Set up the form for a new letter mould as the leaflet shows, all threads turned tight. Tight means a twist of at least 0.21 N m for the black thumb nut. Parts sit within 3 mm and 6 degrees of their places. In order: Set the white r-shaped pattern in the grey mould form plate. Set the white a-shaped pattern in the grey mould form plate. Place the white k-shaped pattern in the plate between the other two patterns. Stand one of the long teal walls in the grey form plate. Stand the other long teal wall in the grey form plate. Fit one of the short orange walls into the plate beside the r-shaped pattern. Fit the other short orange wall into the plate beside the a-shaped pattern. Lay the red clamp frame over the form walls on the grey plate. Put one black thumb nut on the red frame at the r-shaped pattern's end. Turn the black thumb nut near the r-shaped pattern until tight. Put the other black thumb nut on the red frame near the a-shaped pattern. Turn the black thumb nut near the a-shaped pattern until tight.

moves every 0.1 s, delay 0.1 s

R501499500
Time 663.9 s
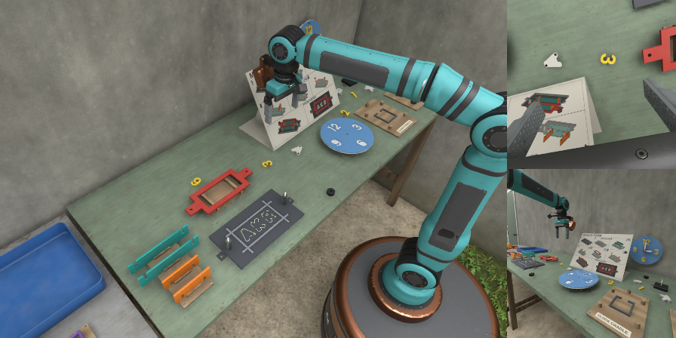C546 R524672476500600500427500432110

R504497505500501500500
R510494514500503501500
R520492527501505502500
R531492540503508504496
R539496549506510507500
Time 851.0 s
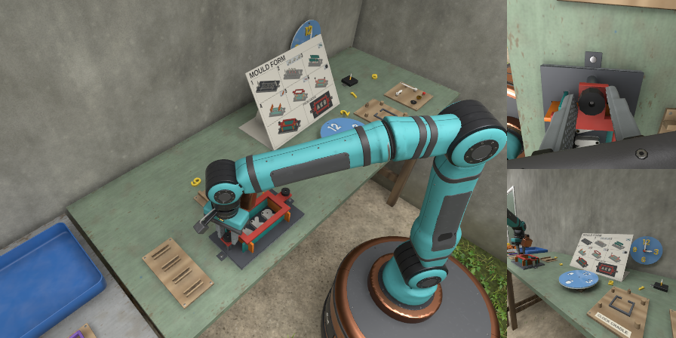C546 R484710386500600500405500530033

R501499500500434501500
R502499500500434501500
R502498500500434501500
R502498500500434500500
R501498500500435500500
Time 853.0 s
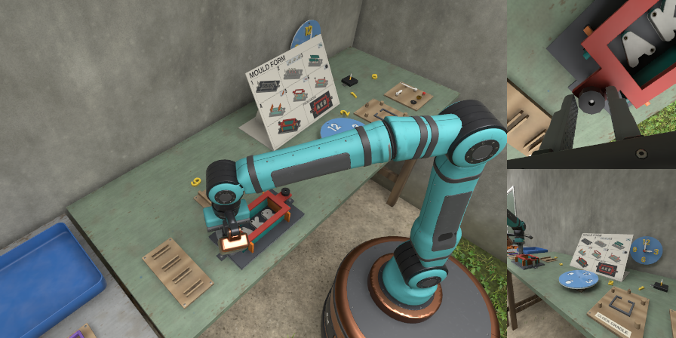C546 R484710386500600500593500538033

R502498500500442500500
R501499500500463500500
hold
R501499500501496500500
hold
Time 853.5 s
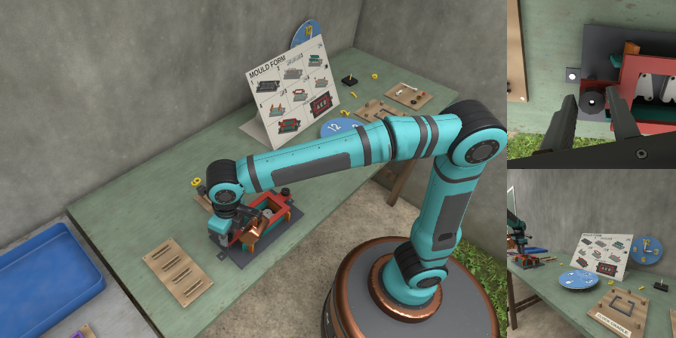C546 R484710386500600500545501590033

hold
hold
R501498500500500500483
hold
hold
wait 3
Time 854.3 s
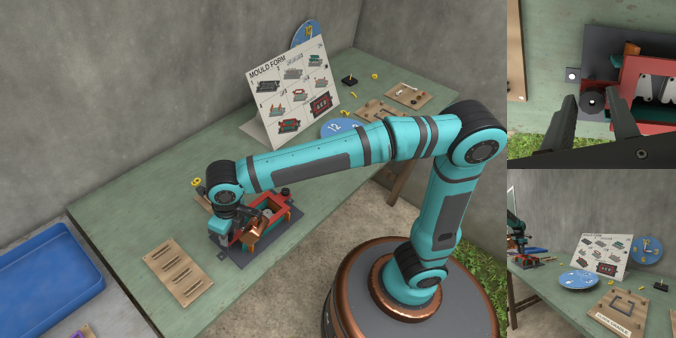C546 R484710386500600500544500590032

hold
hold
R501499500499508500500
R501499500499528500500
R501499500499549500500
R501499499499562500500
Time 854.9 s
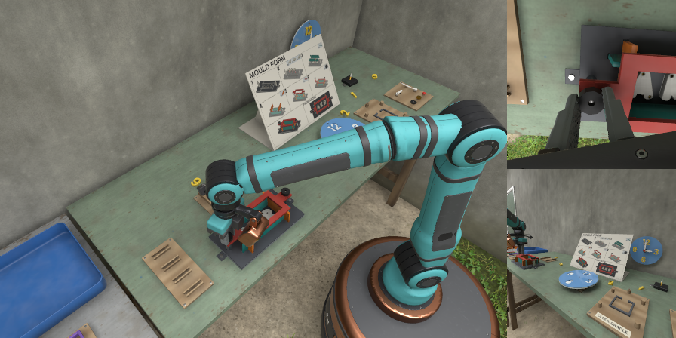C546 R484710386500600500559500581025

R501499499499565501500
R501499499500566501500
R501499499500566501500
R501499500500566501500
R501499500500561501500
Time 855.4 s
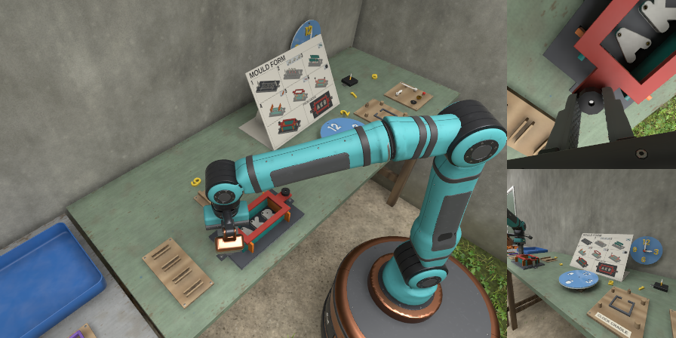C546 R484710386500600500600500497025

R501499500500547501500
R501499500500534501500
R501499500500525501500
R501499499500523501500
R501499499500522501500
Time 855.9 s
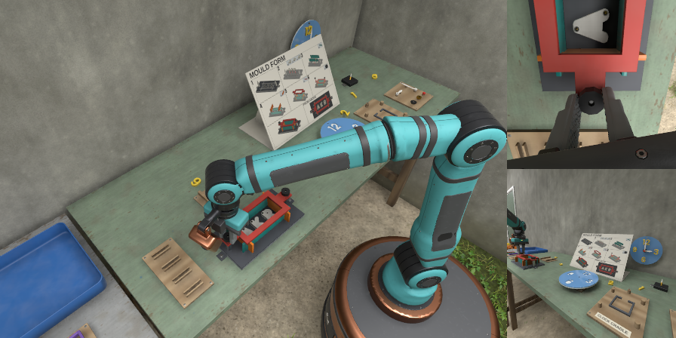C546 R484710386500600500580500440025

R501499499500528501500
R501499500500541501500
R501499500500554501500
R501499500500563501500
R501499500500560501500
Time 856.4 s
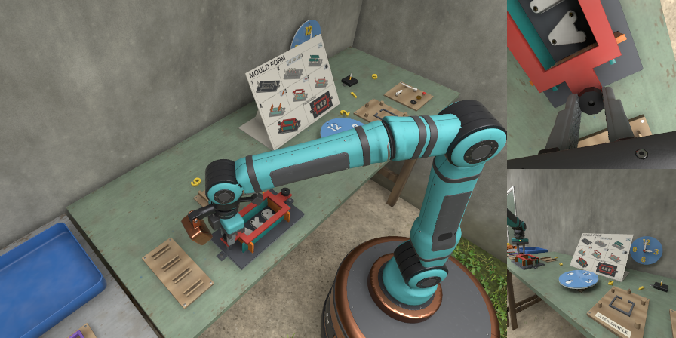C546 R484710386500600500544500410025

R502499499500547500500
R502499499500534500500
R502499499500526500500
R502499499500523500500
R502499499500522500500
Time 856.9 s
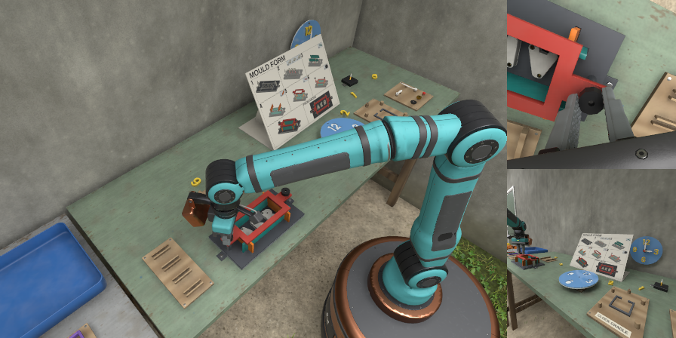C546 R484710386500600500479500402025

R502499499500522500500
R502499499500522500500
R502499499500522500500
R502499499500522500500
R502499499500522500500
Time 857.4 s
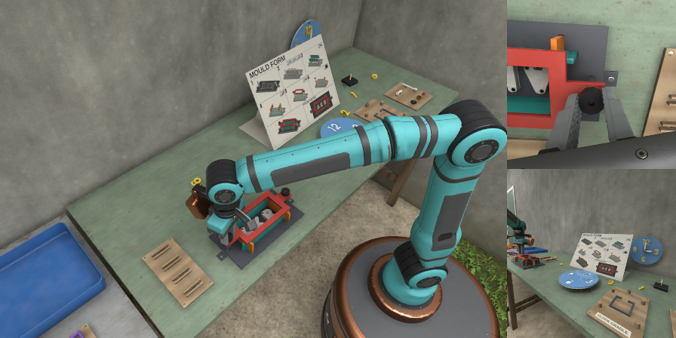C546 R484710386500600500449500414025

R501499499500523500500
R501499499500523500500
R501499500500499500500
hold
hold
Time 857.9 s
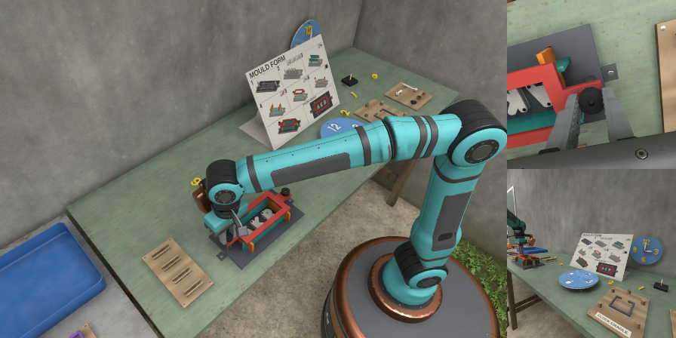C546 R484710386500600500427500432025

hold
hold
R501499500500503500500
R502499499500507500500
R502499499500511500500
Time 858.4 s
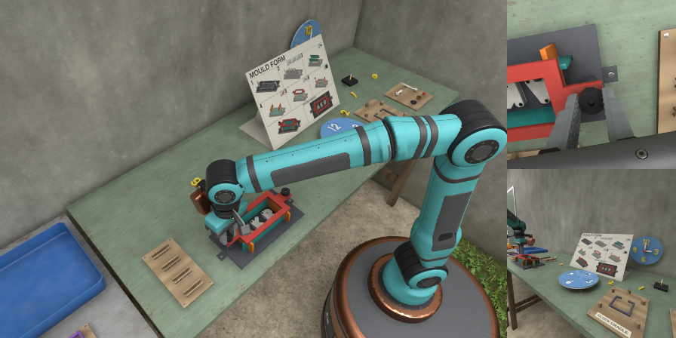C546 R484710386500600500431500427025

R502499499500513500500
R502499500500512500500
R501499500500510500500
R501499500500507500500
hold
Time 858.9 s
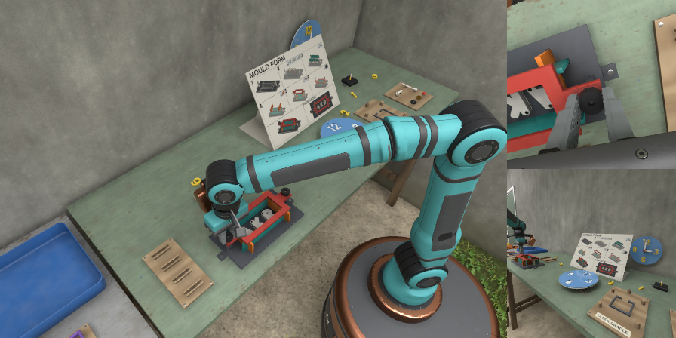C546 R484710386500600500423500437025

hold
hold
R501499500500502500512
hold
hold
R502498500
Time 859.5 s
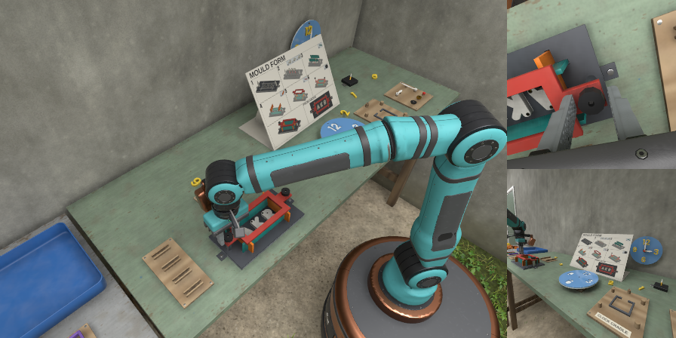C546 R484710386500600500421500439037

R502493500500500501500
R502485500499499501500
R503477500499495504500
R504473500500490508503
R506472500500485512513
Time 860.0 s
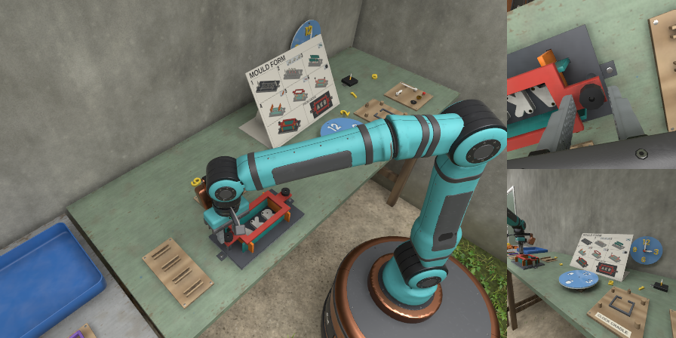C546 R484707386499600500422499438037

R507473500501482514500
R509473501501481514515
R510474501502480513500
R513474501503479512505
R514474501504478511500
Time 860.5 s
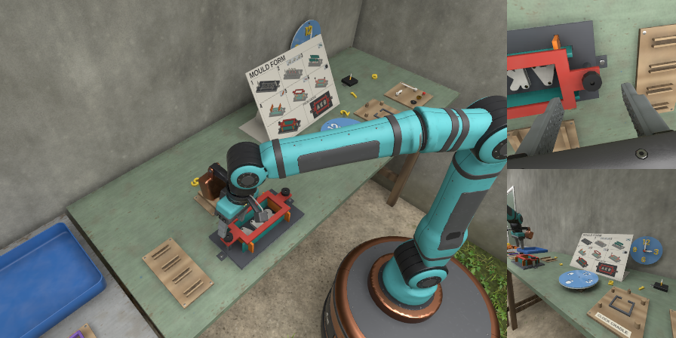C546 R488695386479598498444486418070

R516474501505479510500
R517475502506480509500
R518478502505482508500
R516482502504486507500
R512487501503490506500
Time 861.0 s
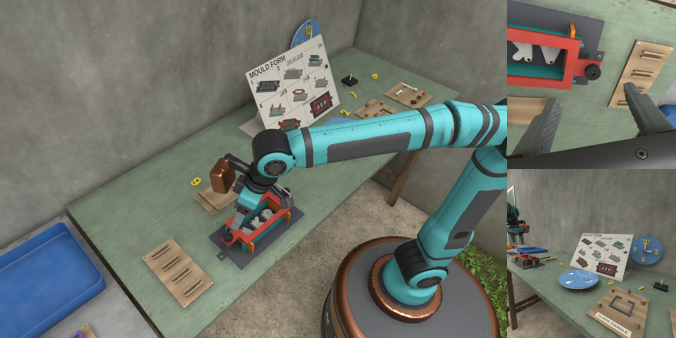C546 R494685387466594497473487405070

R508492500
R505496500501497502500
hold
hold
hold
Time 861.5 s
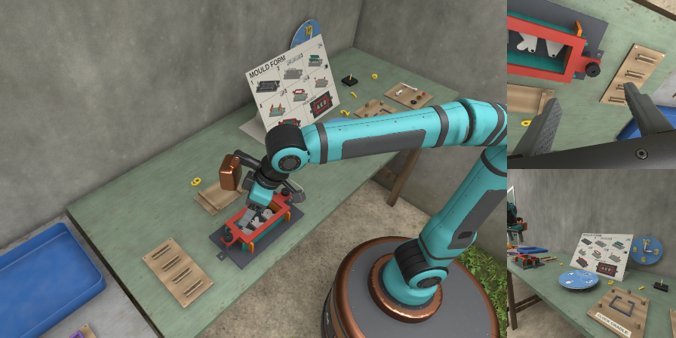C546 R497682387463593496481488403070

hold
hold
hold
hold
hold
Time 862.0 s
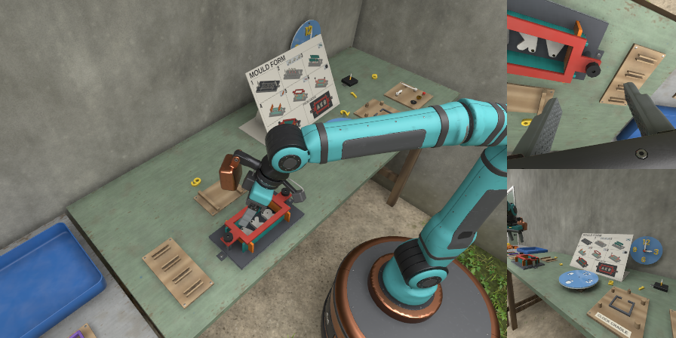C546 R497682387463593496481488403070

hold
hold
hold
hold
hold
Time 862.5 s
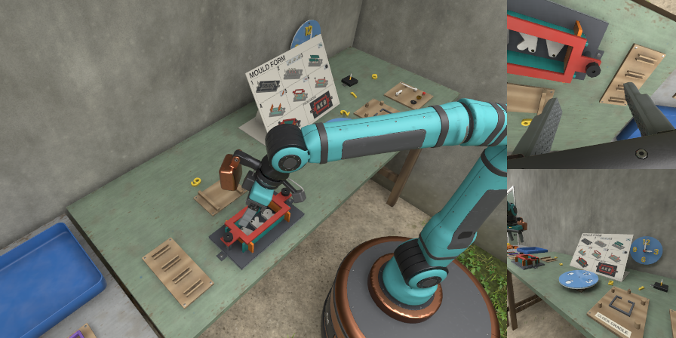C546 R497682387463593496481488403070

done
